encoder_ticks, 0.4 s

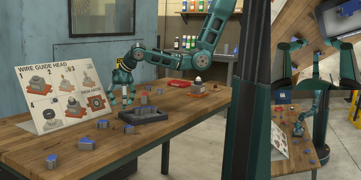R joints 12 12 93 -17 -68 -155, 493 -121 100, 0 0 -100, -80 60 0, 59, tips 0 -38 152, 33 19 152, -32 19 152. Torso joints 842. Base. Camera 827 1087 460, -30 -93 -23, -95 31 2
2189,2181,3103,1858,1274,288,59,0,-38,152,33,19,152,-32,19,152,842,0,0,2048

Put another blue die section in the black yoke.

2192,2180,3103,1861,1275,285,59,0,-38,152,32,19,152,-32,19,152,842,1,0,2083
